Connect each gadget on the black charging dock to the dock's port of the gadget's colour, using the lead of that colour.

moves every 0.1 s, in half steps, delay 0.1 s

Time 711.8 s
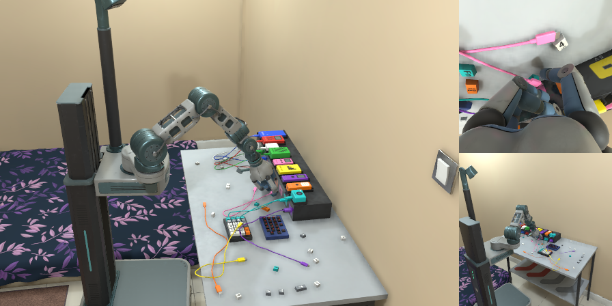C528 R552777685546588513577453542000t500521628i524500658m500481595r476500658e479665657

R495506485529482487500
R499502492520490491500
R498502496508496499500
hold
hold
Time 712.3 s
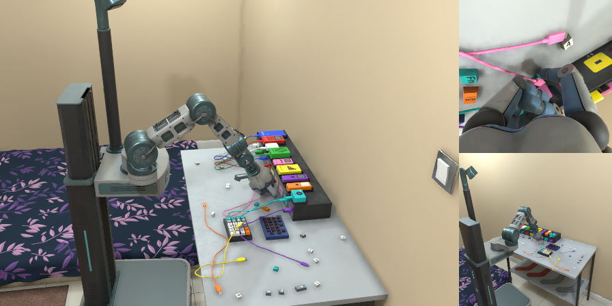C528 R551778684549582529571443541000t500521628i524500658m500481595r476500658e478667649

Ri496500500r504500500
hold
hold
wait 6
Ri492500500r508500500
hold
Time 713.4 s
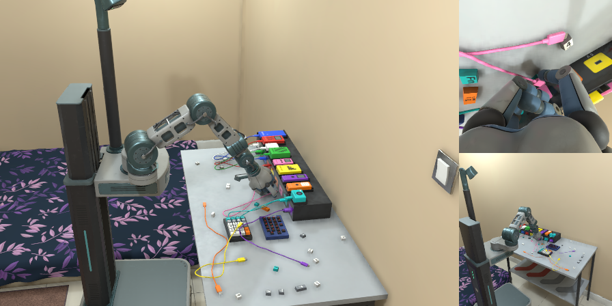C528 R551778683549582529571443541000t500521628i520500658m500481595r480500658e478667649

Ri491500500r509500500
Ri491500499r509500500
Ri491500499
Ri489500498r510500499
Ri486500495r515500495
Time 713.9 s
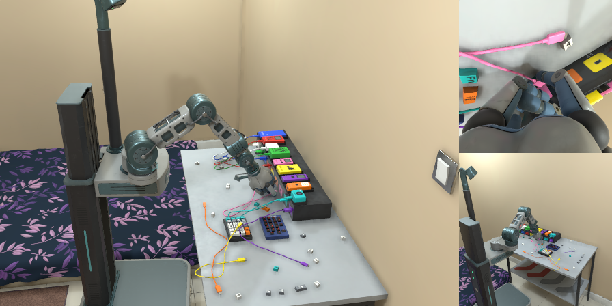C528 R551777683549582529571443541000t500521628i515500661m500481595r485500661e478667649

Ri481500490r518500491
R500502500500500500500i483500491
hold
hold
R497492499
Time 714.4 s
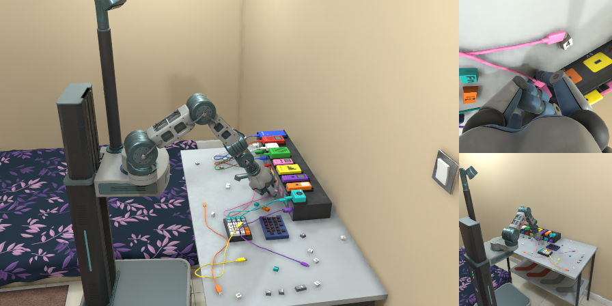C528 R551777683549582529571443541000t500521628i515500661m500481595r485500661e478667649

R495484498500504500500
R494482496498516501500
R494488496499526503500
R496490500500530504500
R497490497498532505500
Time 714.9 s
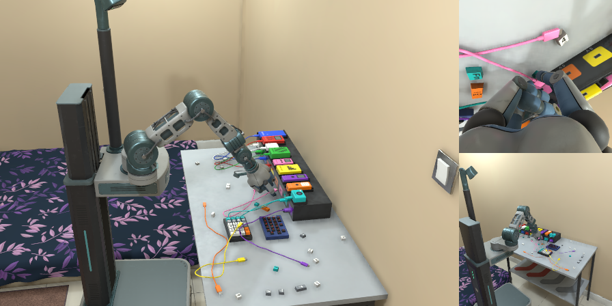C528 R550774682552583522576444531000t500521628i515500661m500481595r485500661e475663652

R497490497497530503500
R496494495499526503500
R497496499499516503500
hold
hold
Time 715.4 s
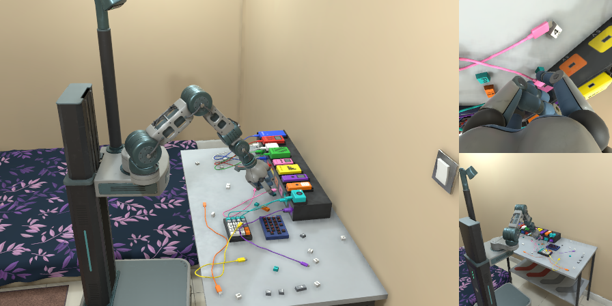C528 R549773681552585510583447515000t500521628i515500661m500481595r485500661e474661657

hold
hold
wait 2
R509500500498498510500
R519500503497498517500
R520500504498498516500
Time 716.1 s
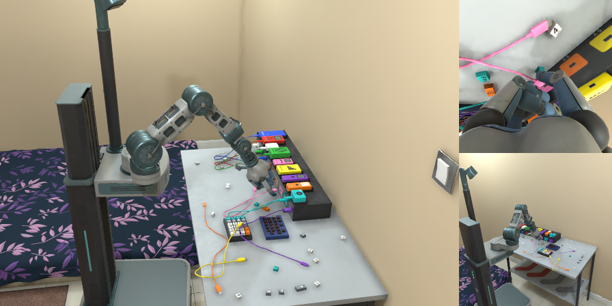C528 R551773682547588510586452516000t500521628i515500661m500481595r485500661e476662656

R512500503
R507498501499500503500
R507500501
R509500500
R512500501
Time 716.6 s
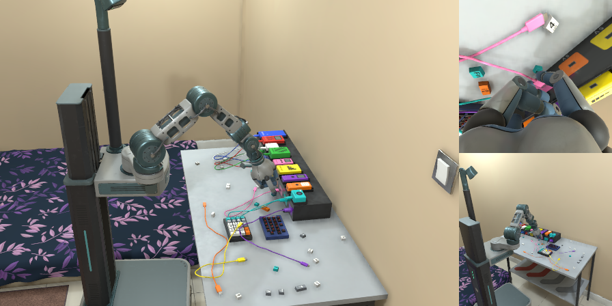C528 R553773682543590509588456517000t500521628i514500661m500481595r485500661e479662657

hold
hold
hold
R509502500503500492500
R509506500502500486500
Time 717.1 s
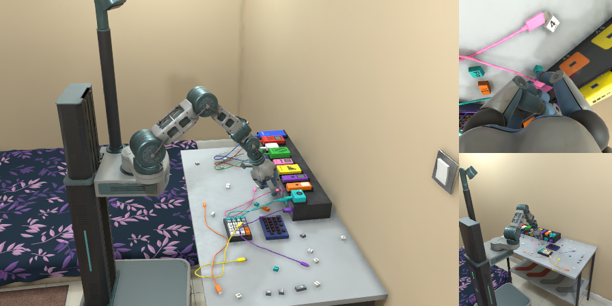C528 R553773682544589509588455517000t500521628i514500661m500481595r484500661e479663656

R505504502501500488500
R503500503501500497500
R506494499499500512500
R509490500496500521500
R508492503497500517500
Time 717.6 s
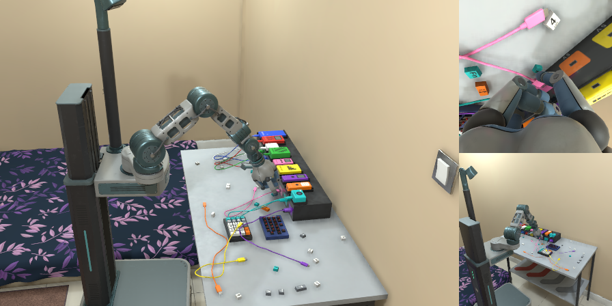C528 R554773682541591509589458518000t500521628i514500661m500481595r485500661e480663657

R505496502500500504500
R503502501503500488500
R502506499505500478500e479508498
R503504501503500483500
hold
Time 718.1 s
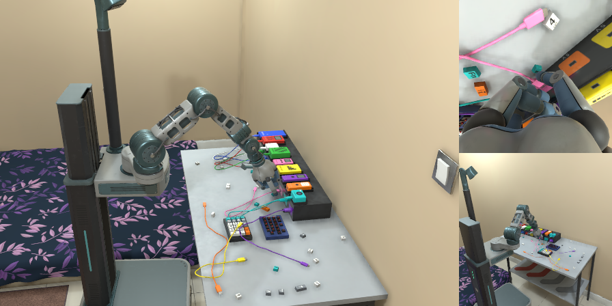C528 R554774682547588510586452517000t500521628i514500661m500481595r485500661e479664656

hold
R504498500
hold
R507496501499500507500
R507492501498500514500
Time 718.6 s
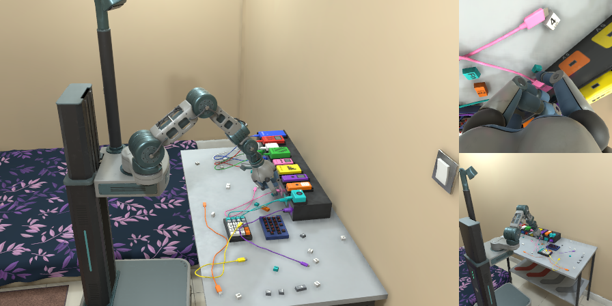C528 R554774682545589510587454517000t500521628i514500661m500481595r485500661e479664656

R507494501499500512500
R505496502498500505500
R507496501498500505500
R507496501500500509500
R507496501
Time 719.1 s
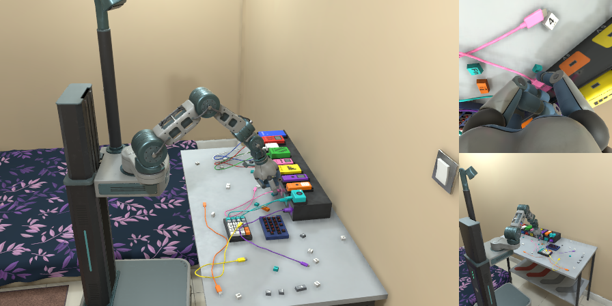C528 R554773682536593508591463518000t500521628i514500661m500481595r485500661e482663657

hold
R505500502500500491500
R504502500503500481500
R504502500
hold
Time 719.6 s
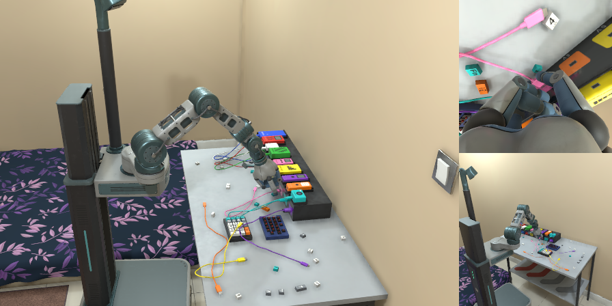C528 R554773682542590509588457518000t500521628i514500661m500481595r485500661e480663656

R508498503499502503500
R510494502499502507500
hold
R509496500501500502500
hold
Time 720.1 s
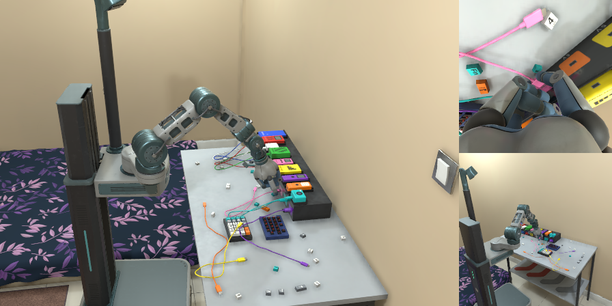C528 R554773682538592508590461517000t500521628i514500661m500481595r485500661e481663657

hold
R508498499506494499500
R507498497511490500500
R507498497508492499500
R506498499504498498500
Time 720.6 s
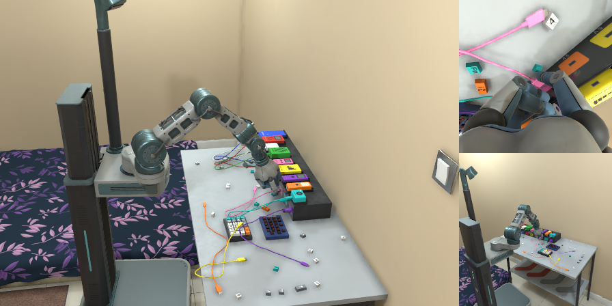C528 R555773682537592514590461520000t500521628i514500661m500481595r485500661e482664654

R506498504502510499500
R505498506502520499500
R505498506501516497500
R506498504498508496500
R506498504488502497500
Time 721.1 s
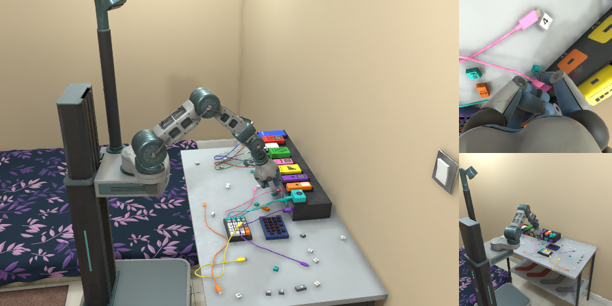C528 R554773682538592511591461511000t500521628i514500661m500481595r485500661e481663656

R507498506480500496500
R507498506485500496500
hold
R508498499499490498500e499504492
R509498496499482498500e497504484
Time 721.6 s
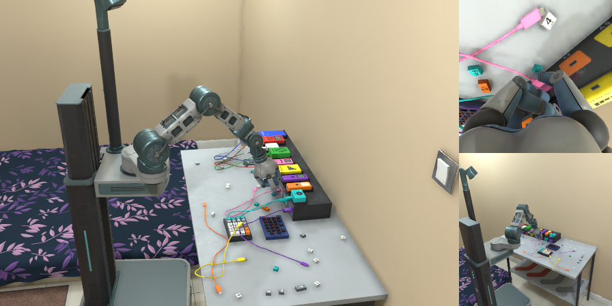C528 R554773682539592503590461518000t500521628i514500661m500481595r485500661e481663660

hold
R507498501502496499500
R507498501506502499500
R507498501511506500500
R507498501509506500500
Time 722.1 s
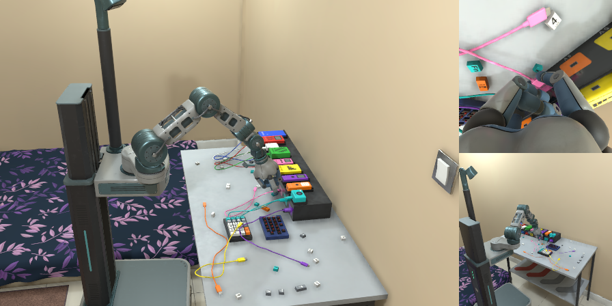C528 R554773682538592507590461519000t500521628i514500661m500481595r485500661e481664657

hold
hold
R505502502502500486500
R505504502505500476500
R504500500504500480500
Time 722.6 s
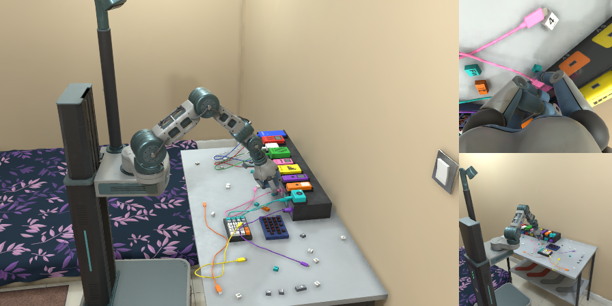C528 R554774682545589509587454517000t500521628i514500661m500481595r485500661e479664657

R507498501501500493500
R508496503500500504500
R510492502499500512500
R510492502500500509500
R508496503500500500500
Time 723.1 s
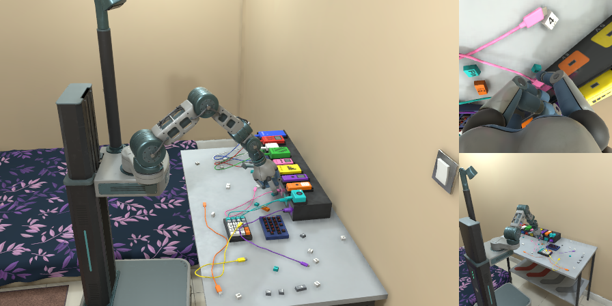C528 R555773682541591509589458518000t500521628i514500661m500481595r485500661e480663656

R505502502503500483500
R504504500505502472500
R504502500503500477500
R505498502502500490500
R510496502501500502500
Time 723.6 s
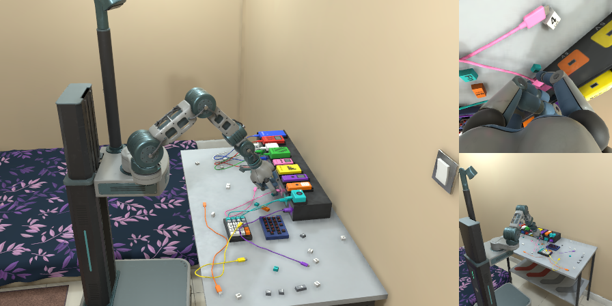C528 R554774682553584511583446517000t500521628i514500661m500481595r485500661e477664657

R510492502499500507500
R510492502498500505500
hold
hold
R505498502502500499500
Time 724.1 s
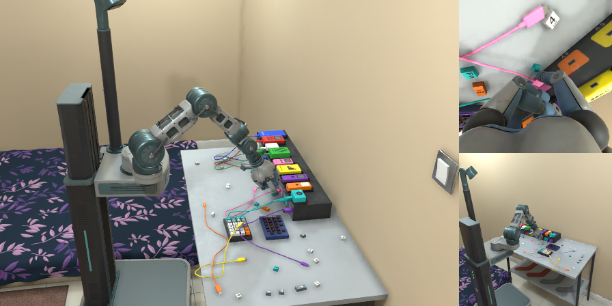C528 R555773682549587510585450517000t500521628i514500661m500481595r485500661e478663657

R501500502
R500500500500500500500
R498498501
hold
hold
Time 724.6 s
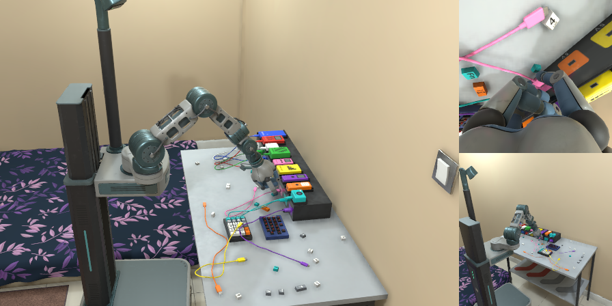C528 R554773682548587510585451517000t500521628i514500661m500481595r485500661e478663657

hold
R500500500
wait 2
R503498501
R506498504
hold
R505498502501500497500
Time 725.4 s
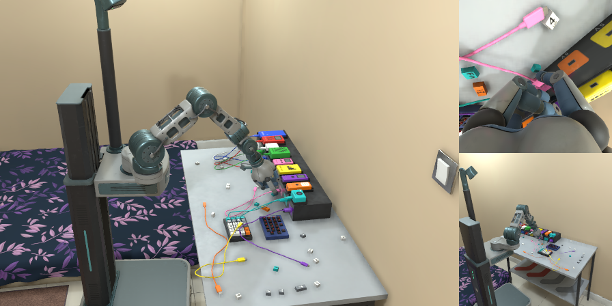C528 R554773682548587510585451517000t500521628i514500661m500481595r485500661e478663657

R505498502501500493500
R508498503502500490500
hold
hold
R510494502499500507500
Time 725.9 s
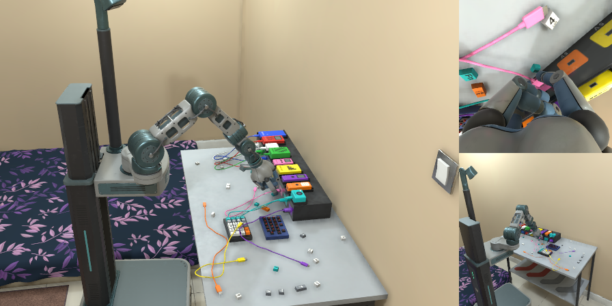C528 R554773682551585511584448517000t500521628i514500661m500481595r485500661e478663657

R512490503498500514500
R512492503499500512500
hold
R511500504502500490500
R511502504503500483500
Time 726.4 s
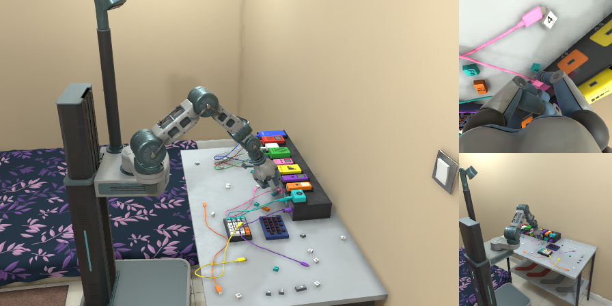C528 R555772682545589509587454517000t500521628i514500661m500481595r485500661e479663657

Re489510500
hold
R504500500500498500500
R505500502499498503500
R505498502499500503500
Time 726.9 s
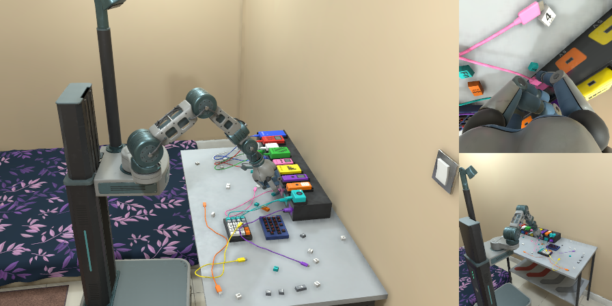C528 R556773683550586511585449517000t500521628i514500661m500481595r485500661e478664657

hold
hold
hold
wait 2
Ri503500500r497500499
Ri505500500r491500500
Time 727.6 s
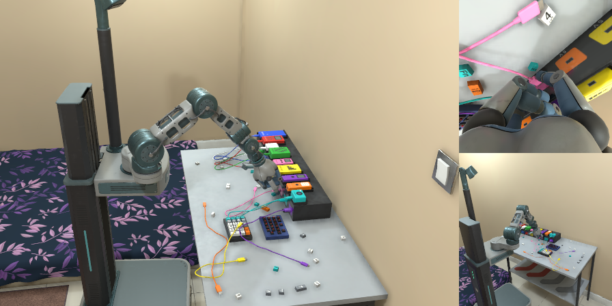C528 R556773683548587510585451517000t500521628i514500661m500481595r485500661e479664657

Ri506500500
Rr491500500
Ri502500499r495500499
Ri500500498r501500497
Rr505500497
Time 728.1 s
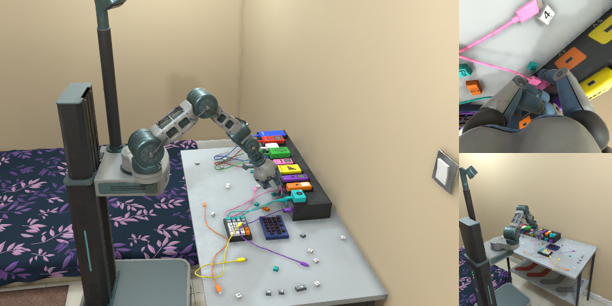C528 R557773683549587510585450517000t500521628i520500660m500481595r475500660e479664657

Ri500500498
hold
hold
R489502496501500497500
R478502495500502496500
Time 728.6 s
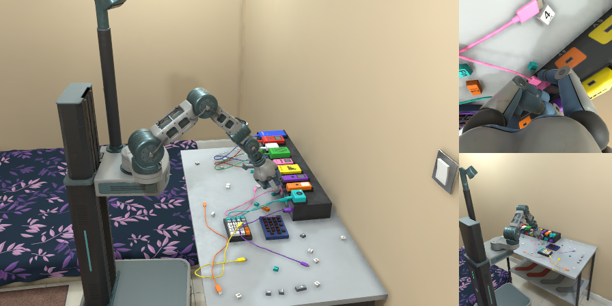C528 R556773683549587510585450517000t500521628i520500658m500481595r479500658e478664657

R473504493500502496500
R478504495500502496500
R488504497
hold
hold
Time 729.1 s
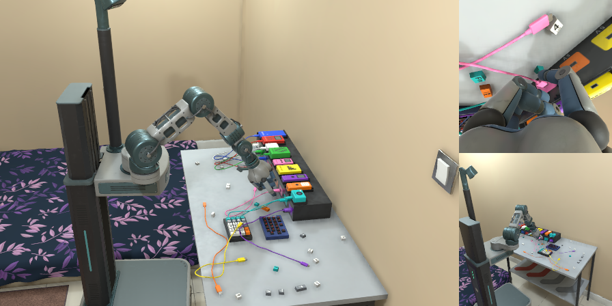C528 R551773682552585510583447516000t500521628i520500658m500481595r480500658e475663657

hold
Ri491500500r509500500
hold
Ri491500500r509500500
Ri495500499r506500499
hold
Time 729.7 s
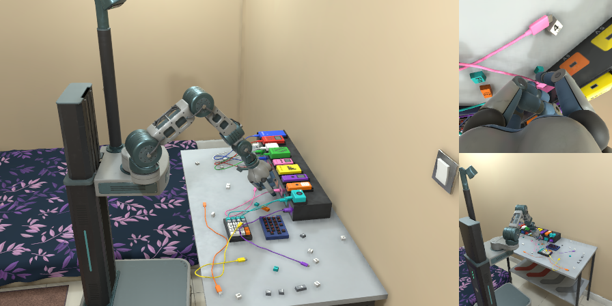C528 R551774682552585510583447516000t500521628i512500658m500481595r488500658e475663657

Ri498500499r503500499
Ri496500499r504500499
Ri495500498r506500499
Ri494500497r507500498
Ri493500496r508500497
Ri492500495r508500495
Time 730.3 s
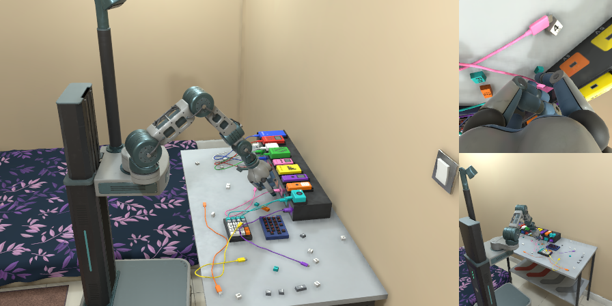C528 R551774682552585510583447516000t500521628i511500658m500481595r490500659e475663657

hold
hold
R503500501500502500500
R507498501500504500500
R510498502
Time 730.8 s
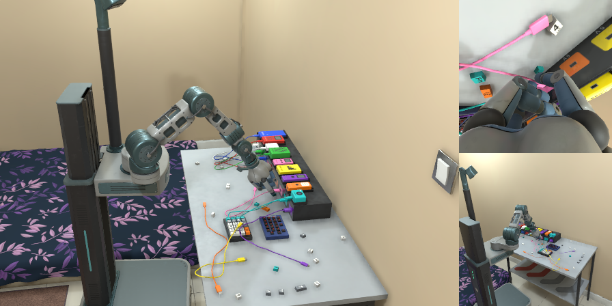C528 R551774682552585509584447515000t500521628i511500658m500481595r491500658e475663657

R514498502i498500500r499500500
R517498503i497500500
R520498504i496500500
R524496505r502500500
R526496504i496500499r504500499
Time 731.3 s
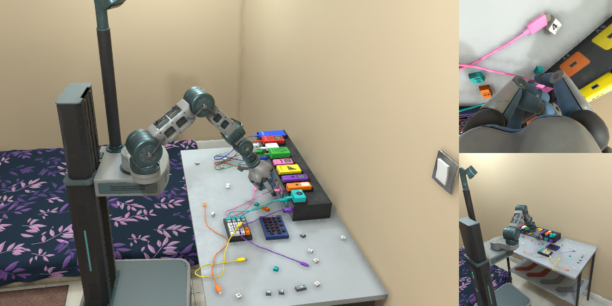C528 R552774682551586509585449515000t500521628i509500658m500481595r488500658e476663658

Ri497500499r506500498
hold
Ri500500499r502500499
Ri500500498r503500498
Ri501500498r504500498
R510496502i499500497r505500497
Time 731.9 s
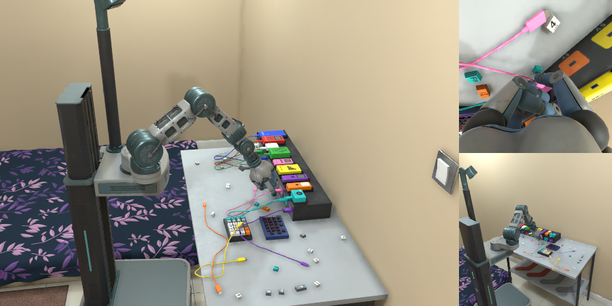C528 R553774682551586509585449515000t500521628i511500658m500481595r490500658e477664658

R503496501i497500498
R501498502i495500499
R501498502
hold
hold
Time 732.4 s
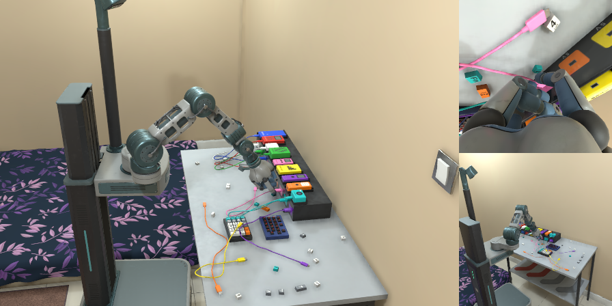C528 R553774682552585509584448514000t500521628i511500658m500481595r490500657e476663658

Ri509500500r492500500
hold
Rr492500500
Ri509500500r492500500
Ri503500500r495500500
Ri501500500r498500500
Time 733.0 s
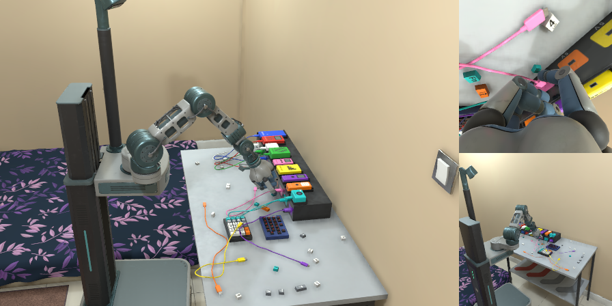C528 R553773682552585509584447514000t500521628i521500657m500481595r480500657e476663658

Ri498500500
Rr501500500
hold
hold
R491478500
R483458501500498500500
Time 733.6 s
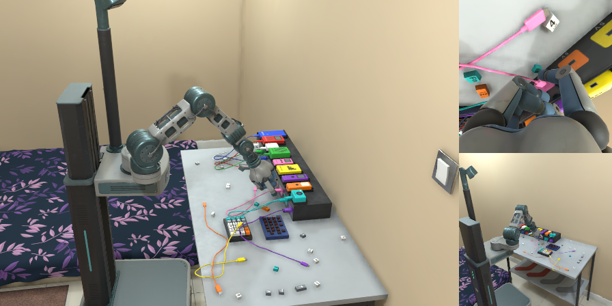C528 R553772682552585509584447514000t500521628i520500657m500481595r480500657e475662657

R477460504500484500500
R479478507500466500500
R481490511500452500500
R479496512500444500500e497500460
R478500514502440499500e503510459
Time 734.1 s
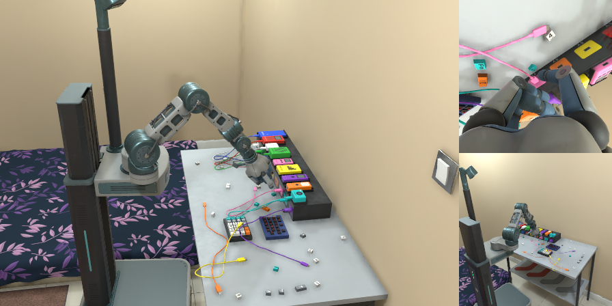C528 R547766685547585525575447540000t500521628i520500657m500481595r480500657e471657650

R478504514503438501500
R479504516501438502500
R478506519500438500500
R478504519500438500500
R479502516500440500500
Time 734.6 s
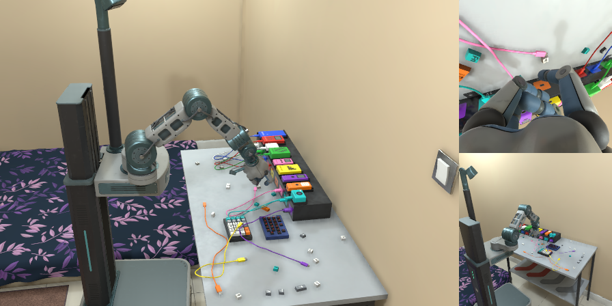C528 R540767690526585546541447574000t500521628i520500657m500481595r480500657e476661642

R480504518501442502500
R481504517503448501500
R486504513502460499500
R491502509500472500500
R494500507500484500500
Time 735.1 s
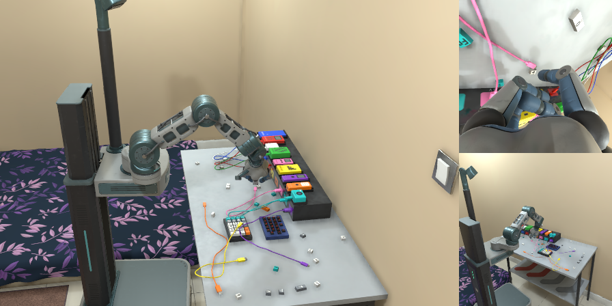C528 R535768694505585553508447584000t500521628i520500657m500481595r480500657e483666641

hold
hold
hold
hold
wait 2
R499512498498510501500e492508501
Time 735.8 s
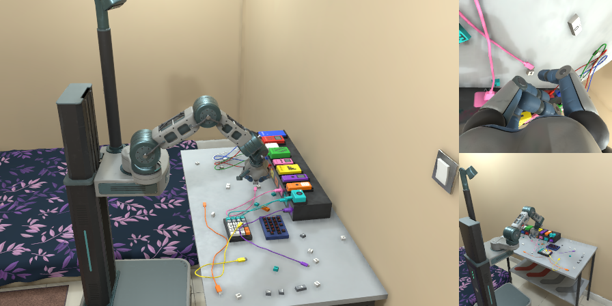C528 R535768694504585553506447584000t500521628i520500657m500481595r480500657e484666641

R497526497499520503500
R495532498501526502500
R497532497500526500500
R497526499500518500500
R497520499500510500500
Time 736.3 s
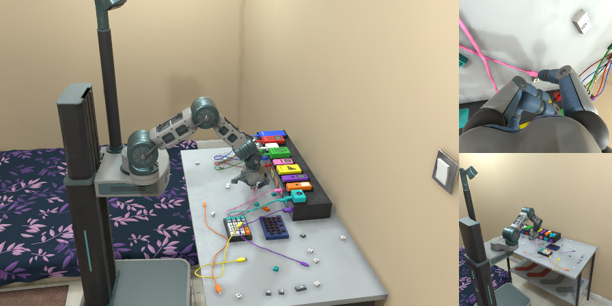C528 R534775694513585551522447582000t500521628i520500657m500481595r480500657e482668642

R500518500
R500516500
hold
hold
hold
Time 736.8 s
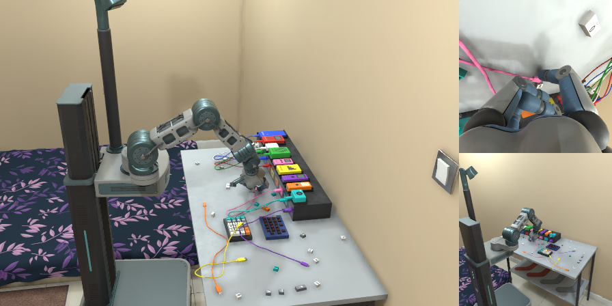C528 R534778693514585551524447581000t500521628i520500657m500481595r480500657e483670643

Ri484500493r516500494
Ri481500491r518500491
Ri482500490r518500490
Ri483500489r517500489
Ri483500488r517500488
hold
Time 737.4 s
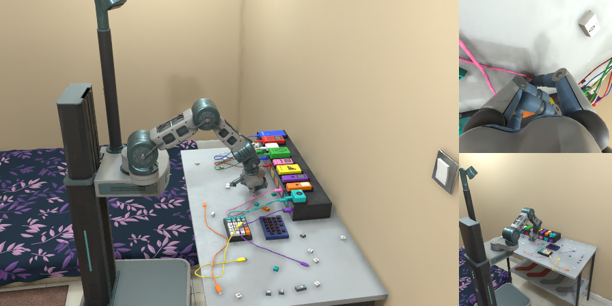C528 R534778693514585551524447581000t500521628i507500652m500481595r492500652e483669643

hold
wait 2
R494492505500494500500
R484484509500488500500
R472486517500480500500
R462494522500472500500
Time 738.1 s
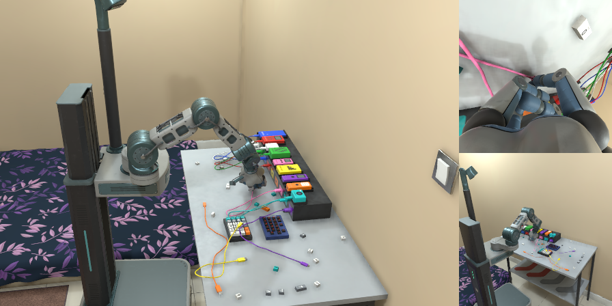C528 R532776695511585552519447583000t500521628i507500652m500481595r492500652e482668643

R457498526500468500500
R457500526500468500500
R463502521500472500500
R472504517500478500500
R484508509500488500500
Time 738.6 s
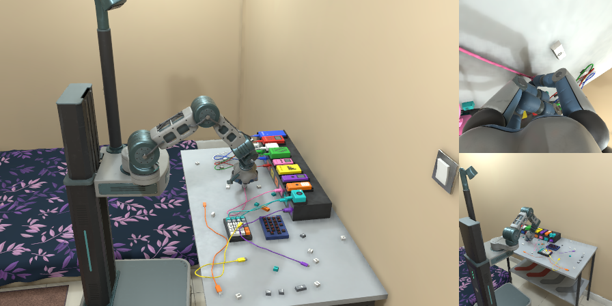C528 R521776701496585553495447585000t500521628i507500652m500481595r492500652e482668646

R494512505
hold
R500502500
R500500500
hold
Ri505500501r497500499
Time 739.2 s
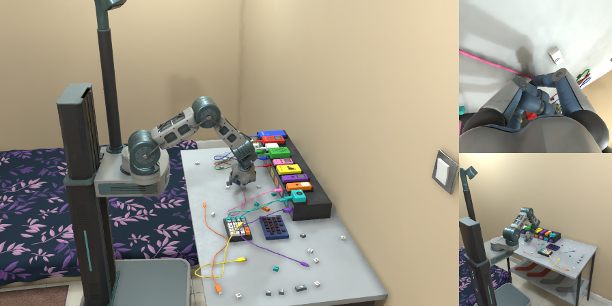C528 R520778702496585553493447585000t500521628i507500652m500481595r492500652e483669647

Ri508500500r492500500
Rr492500500
Ri513500504r488500504
Ri508500505r492500505
Rr496500504
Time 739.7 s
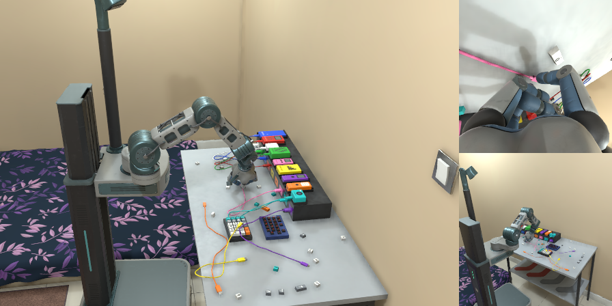C528 R520778702496585553493447585000t500521628i519500655m500481595r481500654e483669647

Rr499500503
hold
Ri499500501
Rr500500501
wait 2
R499478498
R499456492
